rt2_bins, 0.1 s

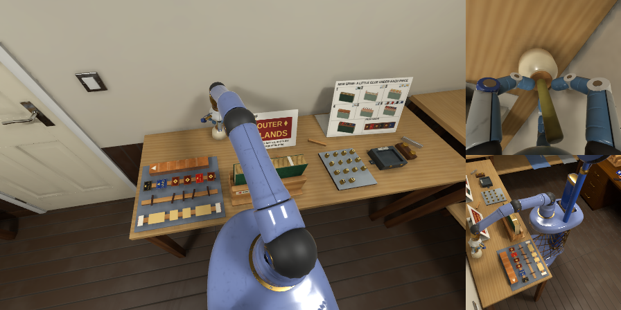R 742 88 880, 19 2 -98, 98 -1 19, 29, tips 0 -23 132, 19 11 131, -19 11 131. Base. Head -10 54. Camera 12 138 1596, 58 -10 -81, -18 -98 0

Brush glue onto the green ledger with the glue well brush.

0 128 128 128 128 128 128 200 128 129 128 127 128 128 128 128 128 128 128 128 128 128
